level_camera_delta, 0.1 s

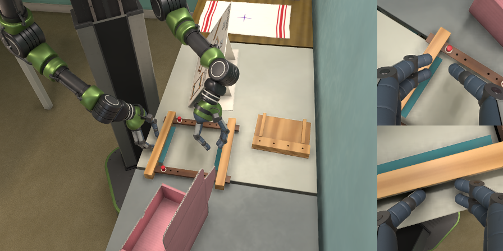R -196 985 779, 41 89 -19, -41 0 -91, 40, tips 0 -29 145, 12 28 147, -12 28 146. L 24 883 669, 13 87 -48, -97 0 -26, 22, tips 0 20 145, 12 -19 147, -12 -19 147. Base. Camera 1008, -5 76 65, 100 6 0

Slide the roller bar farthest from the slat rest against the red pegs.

R519500497500500500501t500499500i500500500m500500500 L500500500500500500501t500500501i500499500m500501500 B500500500
